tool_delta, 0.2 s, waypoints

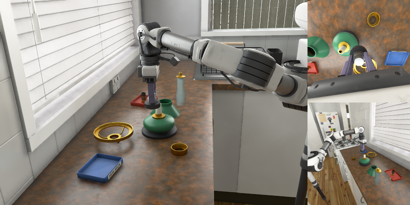R -20 348 960, 0 100 0, -10 0 -100, 31. Base. Camera 513, -1 36 93, 100 4 0

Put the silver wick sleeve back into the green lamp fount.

R504486488500500447490 B500500500
